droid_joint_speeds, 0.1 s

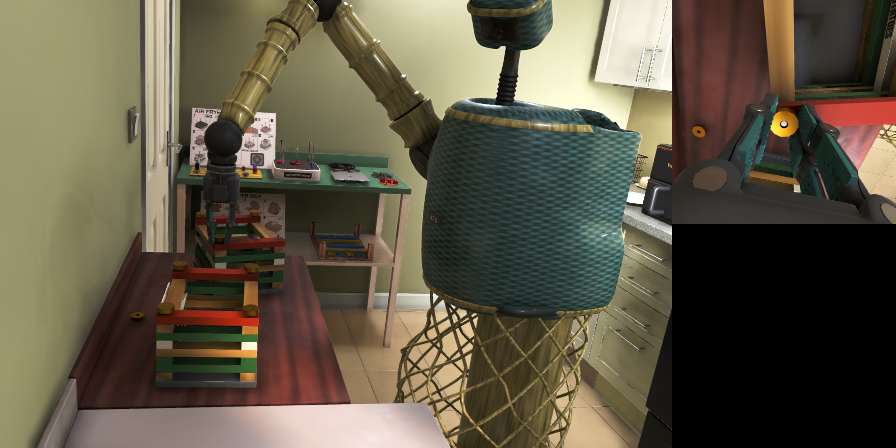R joints 144 19 18 114 139 41 145, 677 -195 166, 0 0 -100, -95 31 0, 25. Torso joints 674. Base. Camera 990 1166 626, -40 -87 -29, -92 39 9

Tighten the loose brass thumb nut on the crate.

[0.00, 0.00, 0.00, 0.00, 0.00, 0.00, 0.00, 0.67, 0.000, 0.000, 0.000, 0.00]
